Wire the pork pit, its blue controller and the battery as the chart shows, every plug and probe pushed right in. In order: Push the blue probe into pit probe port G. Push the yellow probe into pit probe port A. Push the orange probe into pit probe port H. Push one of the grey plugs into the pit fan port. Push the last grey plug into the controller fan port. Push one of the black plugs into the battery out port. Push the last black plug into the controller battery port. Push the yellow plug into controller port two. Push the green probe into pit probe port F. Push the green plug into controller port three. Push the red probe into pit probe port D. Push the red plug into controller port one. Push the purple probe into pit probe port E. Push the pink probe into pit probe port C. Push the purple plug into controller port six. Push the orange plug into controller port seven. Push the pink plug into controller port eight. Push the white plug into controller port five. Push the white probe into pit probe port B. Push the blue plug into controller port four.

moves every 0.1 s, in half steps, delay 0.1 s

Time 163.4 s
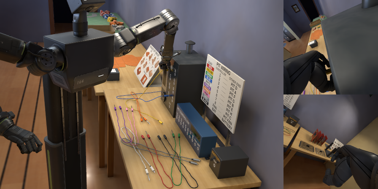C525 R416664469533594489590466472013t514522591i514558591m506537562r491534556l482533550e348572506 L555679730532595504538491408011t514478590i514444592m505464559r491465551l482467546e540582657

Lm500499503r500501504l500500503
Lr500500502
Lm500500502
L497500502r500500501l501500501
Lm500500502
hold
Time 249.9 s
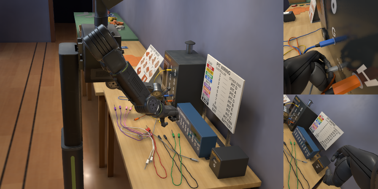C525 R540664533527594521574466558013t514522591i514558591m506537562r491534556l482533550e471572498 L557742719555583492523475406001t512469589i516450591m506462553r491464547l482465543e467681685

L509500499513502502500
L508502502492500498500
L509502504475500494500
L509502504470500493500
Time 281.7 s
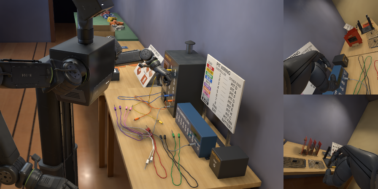C525 R455679435555582514580453463013t514522591i514558591m506537562r491534556l482533550e395584444 L539664631522594475427533560013t514479590i514443592m505464562r492466555l482467550e443648664

hold
hold
hold
hold
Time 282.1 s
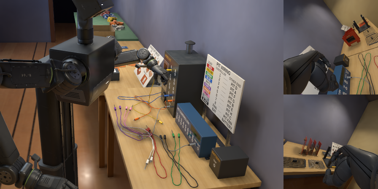C525 R455679435555582514580453463013t514522591i514558591m506537562r491534556l482533550e395584444 L538664632525594477430534563013t514479590i514443592m505464562r492466555l482467550e441649663

L500500500
hold
B499501506
B498502517
B497504529
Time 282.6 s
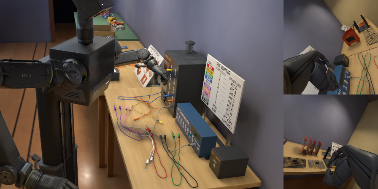C525 R457679435555582515580453464013t514522591i514558591m506537562r491534556l482533550e397584444 L537664633525594478429534562013t514479590i514443592m505464562r492466555l482467550e439649663

B495506540
B493507551
B492508561
R499498503 B492510568
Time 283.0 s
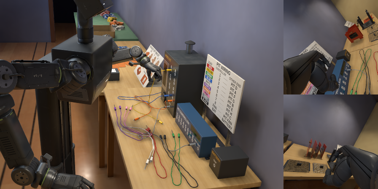C525 R471679442552582521584453474013t514522591i514558591m506537562r491534556l482533550e412584443 L525664649528594481422534553013t514479590i514443592m505464562r492466555l482467550e422649666

B491511574
B490511578
B490510580
L498500501 B490510580
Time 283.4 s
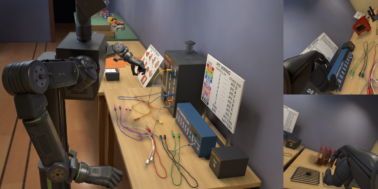C525 R493679458546582532588453493013t514522591i514558591m506537562r491534556l482533550e436584446 L501665671531594488412534535013t514479590i514443592m505464562r492466555l482467550e396649665

B490511579
B490511575
B491509569
B492508561
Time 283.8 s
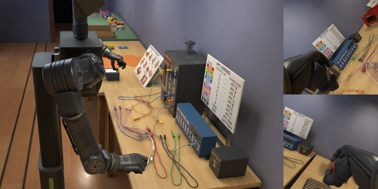C525 R511678478538582542587453513013t514522591i514558591m506537562r491534556l482533550e458584453 L471664688533594495407534514013t514479590i514443592m505464562r492466555l482467550e371649659

B494507552
B495506542
B496504531
B498503519
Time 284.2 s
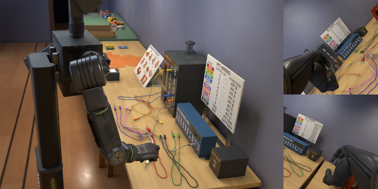C525 R520678493532582547585453525013t514522591i514558591m506537562r491534556l482533550e470584460 L450665695534594500406534501013t514479590i514443592m505464562r492466555l482467550e357649653

B500501509
B501501508
B503501517
B505503531
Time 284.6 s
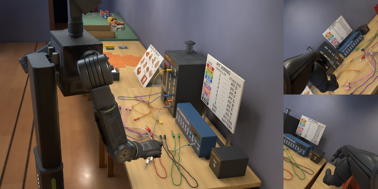C525 R523678497530582548584453528013t514522591i514558591m506537562r491534556l482533550e474584462 L446664696534594501406534497013t514479590i514443592m505464562r492466555l482467550e354649651

B507504543
B509505553
B510505561
B511506569
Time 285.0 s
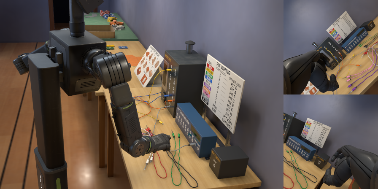C525 R534678514523582552579453539013t514522591i514558591m506537562r491534556l482533550e492584474 L431664701533594506407534485013t514479590i514443592m505464562r492466555l482467550e346649643

B512507575
B513507579
B513508580
B513508580
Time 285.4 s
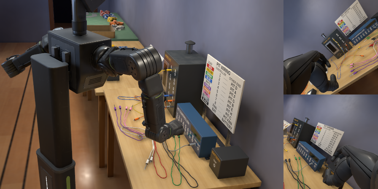C525 R548679544511582556569453556013t514522591i514558591m506537562r491534556l482533550e516584497 L406664704531594513413534465013t514479590i514443592m505464562r492466555l482467550e335649629

B513507578
B512506574
B511506568
B510506560
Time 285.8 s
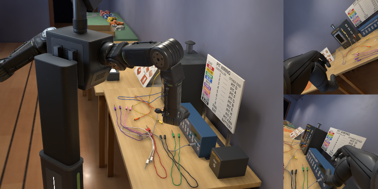C525 R554679578499582557555453570013t514522591i514558591m506537562r491534556l482533550e533584524 L381665703528594519423534446013t514479590i514443592m505464562r492466555l482467550e329649614

B509505551
B507504541
B505502529
B503501517
